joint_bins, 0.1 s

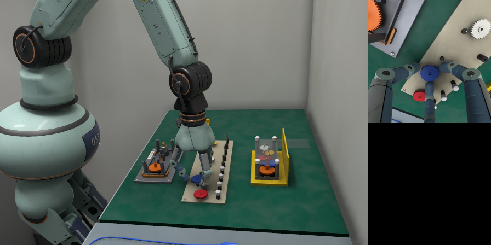R joints 29 41 107 7 26 -31, 400 -239 19, -1 0 -100, 100 -9 -1, 41, tips 0 -29 146, 25 15 147, -25 14 146. Torso joints 291. Base. Camera 426 -980 475, -6 92 -38, 100 3 -8

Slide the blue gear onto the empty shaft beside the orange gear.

128 128 128 128 128 128 59 128 128 128 128 128 128 128 128 128 128 128 128 128
